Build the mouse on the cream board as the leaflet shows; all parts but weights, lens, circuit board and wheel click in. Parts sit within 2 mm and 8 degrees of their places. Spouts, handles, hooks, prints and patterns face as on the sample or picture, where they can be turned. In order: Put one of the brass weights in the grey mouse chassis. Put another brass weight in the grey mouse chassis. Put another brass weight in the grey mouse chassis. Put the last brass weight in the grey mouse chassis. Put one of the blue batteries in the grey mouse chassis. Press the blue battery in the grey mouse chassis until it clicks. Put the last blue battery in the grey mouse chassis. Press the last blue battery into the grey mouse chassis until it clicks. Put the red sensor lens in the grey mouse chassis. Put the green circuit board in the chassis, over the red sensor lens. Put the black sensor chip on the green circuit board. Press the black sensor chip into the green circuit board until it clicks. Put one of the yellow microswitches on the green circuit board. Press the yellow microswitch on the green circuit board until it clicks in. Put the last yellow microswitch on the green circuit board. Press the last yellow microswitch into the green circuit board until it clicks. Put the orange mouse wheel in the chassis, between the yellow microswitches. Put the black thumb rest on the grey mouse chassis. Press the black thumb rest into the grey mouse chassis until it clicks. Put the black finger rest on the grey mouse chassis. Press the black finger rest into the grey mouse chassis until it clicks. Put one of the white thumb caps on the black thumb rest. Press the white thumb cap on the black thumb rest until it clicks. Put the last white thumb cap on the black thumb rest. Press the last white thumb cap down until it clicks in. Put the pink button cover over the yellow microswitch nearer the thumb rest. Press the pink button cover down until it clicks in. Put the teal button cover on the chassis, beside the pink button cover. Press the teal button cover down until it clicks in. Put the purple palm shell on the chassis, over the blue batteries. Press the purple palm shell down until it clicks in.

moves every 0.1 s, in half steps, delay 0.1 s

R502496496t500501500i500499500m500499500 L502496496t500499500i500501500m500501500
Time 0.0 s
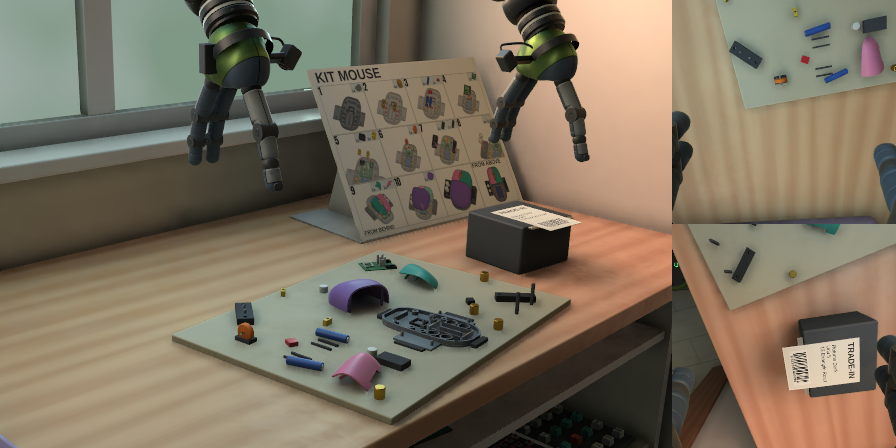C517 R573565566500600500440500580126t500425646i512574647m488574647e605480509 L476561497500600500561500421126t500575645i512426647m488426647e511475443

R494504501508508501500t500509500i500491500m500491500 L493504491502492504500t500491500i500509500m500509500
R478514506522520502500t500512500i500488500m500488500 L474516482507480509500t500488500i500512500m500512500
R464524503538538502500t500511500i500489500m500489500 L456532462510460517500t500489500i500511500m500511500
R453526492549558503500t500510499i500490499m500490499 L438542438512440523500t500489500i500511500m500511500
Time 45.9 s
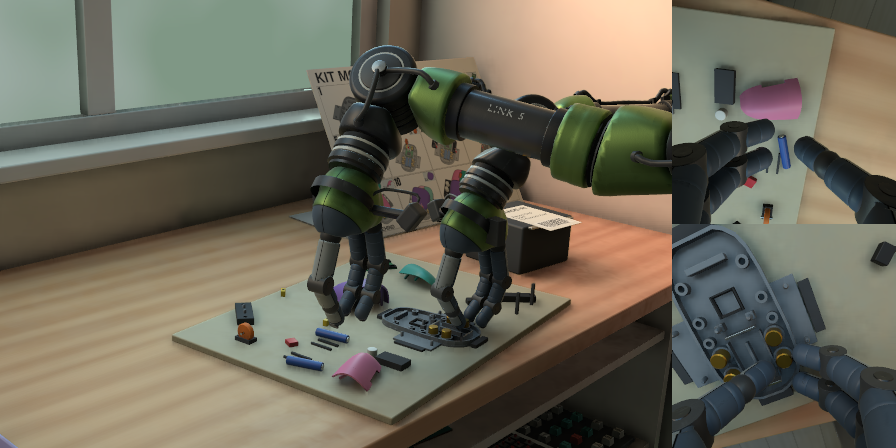C517 R545609511501600502581498559012t500485645i512515647m488513647e643542538 L507595478500600500443500418014t500516646i512485647m488485647e592542449

R502480500
R502476500
R502480500
hold
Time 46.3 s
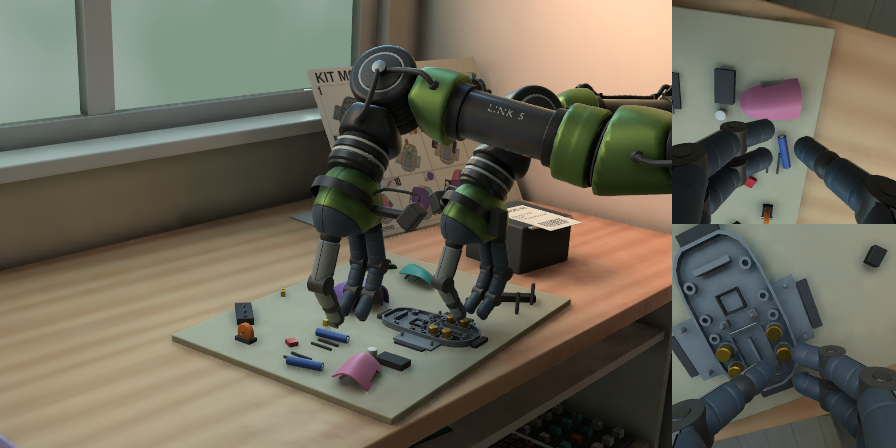C517 R545606511501600502581498559012t500485645i512514647m488514646e643542538 L507595478500600500443500418014t500516646i512485647m488485647e592542449

hold
hold
R500478520t500499500i500501499m500502500 L491480507500512500500t500504500i500496500m500496500
R500456544 L479466516500526500500t500512500i500488500m500488500
R499442574500506500500i500501500 L474466519500556500500t500516500i500484500m500484500
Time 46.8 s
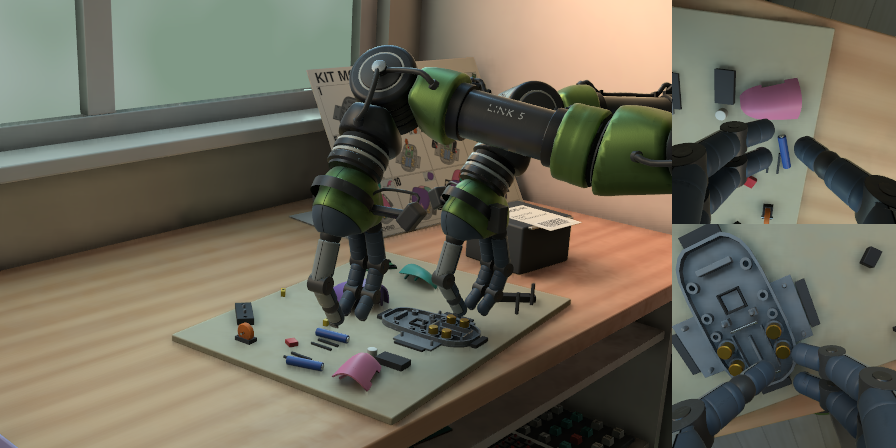C517 R545605512501600502581498559012t500485645i512514647m488514646e643542538 L507595478500600500442500419015t500517646i512484647m488484647e592542449

R501444594500512500500t500499500 L478482518500584500500i500487500
R500460610500522502500 L483492514500604500500
R501480618500530502500 L485498511500610502500
R502494622500536502500 L485504511502608502500
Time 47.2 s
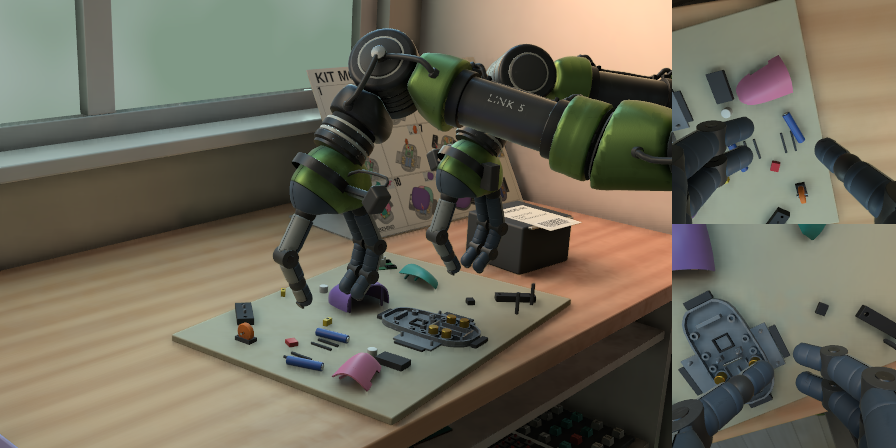C517 R544596527501600501584499554014t500484645i512515647m488515646e645542540 L502591481501600500413501451045t500532646i512470647m488470647e593542449

R499498619498538500500 L483514512502598502500
R499498600500532500500 L481538512500570502500
R499498578500524502500 L483562510500540502500
R500500546502514502500 L487572509
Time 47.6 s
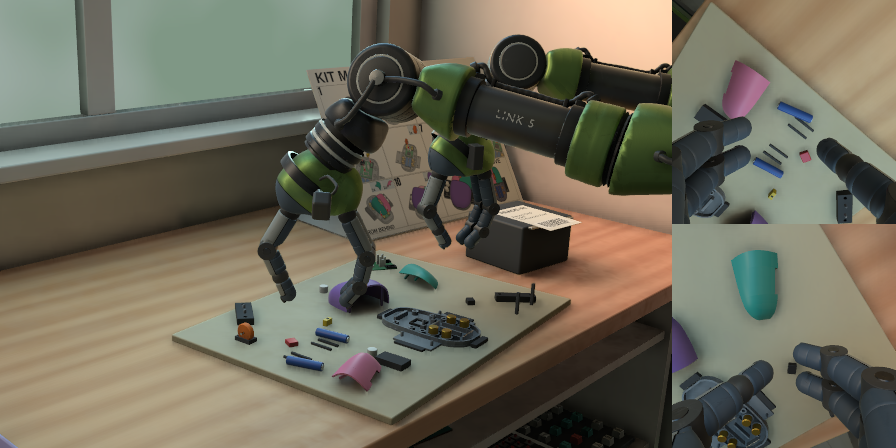C517 R544595547500600500594500534015t500484645i512515647m488515646e646542541 L499593483501600500400501508047t500533646i512469647m488469647e596542448

L491568507
L494544505
R502498500500500500500
hold
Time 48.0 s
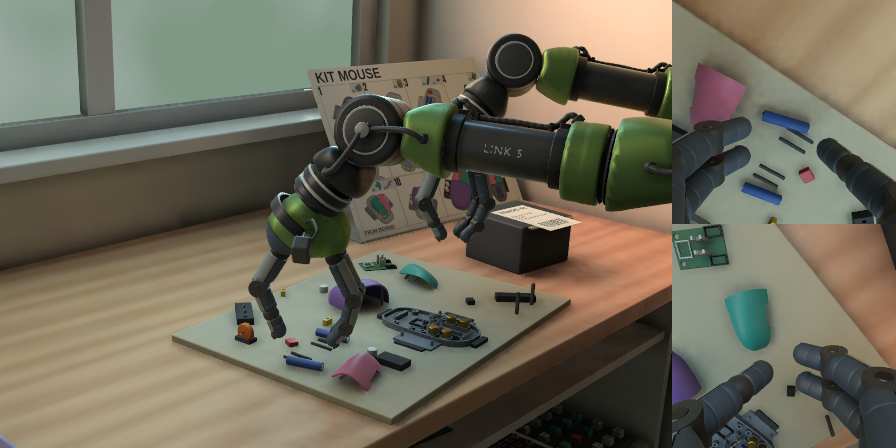C517 R544595553500600500596500528015t500484645i512515647m488515646e646542542 L497605485501600500401501515047t500533646i512469647m488468647e593542449

hold
hold
L502514500500502500500
L502528500
